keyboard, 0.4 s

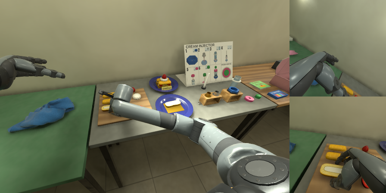R -194 477 489, -46 88 -6, 0 7 100, 29, tips 16 15 124, 26 77 125, 6 44 75, -13 40 67. L -309 172 351, 45 52 73, 83 5 -55, 96, tips 17 13 122, 29 -106 123, 6 -107 125, -18 -107 121. Base. Head -23 39. Camera 504, 0 63 78, 100 0 0

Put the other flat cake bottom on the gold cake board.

R> x9 thumb 1 6 0 index 0 -5 0 ring 0 0 -1
